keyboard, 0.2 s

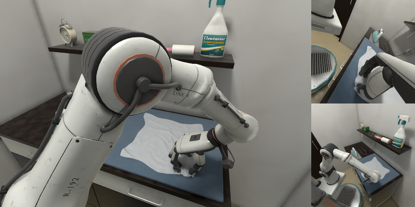R 122 557 410, -1 100 1, -92 -1 40, 30, tips 22 42 175, 33 92 177, 9 94 177, -14 57 92, -30 55 83. Camera 578, 0 51 86, 100 0 0

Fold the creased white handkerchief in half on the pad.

> f1 x30 thumb 2 15 -6 index -1 -9 -3 middle -1 -8 -3 ring 0 0 -1 little 1 1 -2
